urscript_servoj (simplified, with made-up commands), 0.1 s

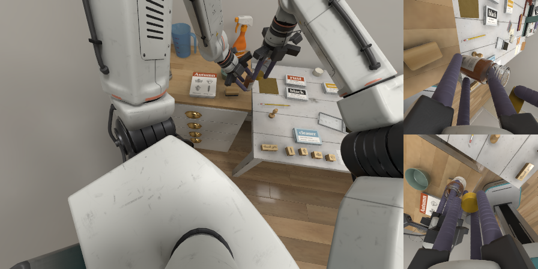R joints 97 -19 106 57 -48 -127 -89, 541 279 196, 3 5 -100, 51 -86 -2, 37. L joints 161 12 -25 130 -105 43 120, 552 324 113, 58 -40 -71, 59 -40 71, 50. Torso joints 652. Camera 92 53 569, 26 35 -90, 80 -60 0
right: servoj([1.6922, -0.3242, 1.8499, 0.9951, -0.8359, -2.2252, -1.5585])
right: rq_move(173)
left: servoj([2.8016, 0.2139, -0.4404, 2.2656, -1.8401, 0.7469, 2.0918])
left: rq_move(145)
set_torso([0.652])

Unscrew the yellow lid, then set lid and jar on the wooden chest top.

right: servoj([1.6548, -0.3123, 1.8063, 1.0396, -0.9056, -2.1376, -1.5084])
right: rq_move(205)
left: servoj([2.8007, 0.1923, -0.4922, 2.2610, -1.7198, 0.7192, 2.1198])
left: rq_move(179)
